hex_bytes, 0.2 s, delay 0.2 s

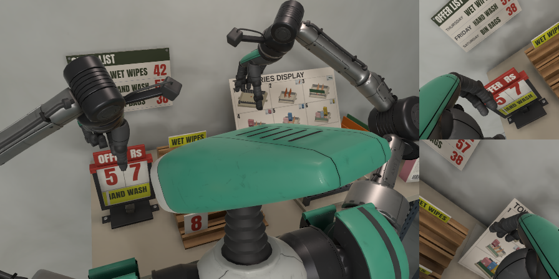R 102 302 691, 0 100 0, -32 0 95, 96, tips 15 -12 123, 21 106 124, 4 106 125, -13 107 122, -28 104 102. L -167 327 460, -1 100 9, 37 8 -92, 34, tips 15 -22 125, 24 -71 125, 6 -71 126, -10 -40 66, -22 -39 59. Base. Camera 598, 0 53 85, 100 -1 0

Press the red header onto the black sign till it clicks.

done
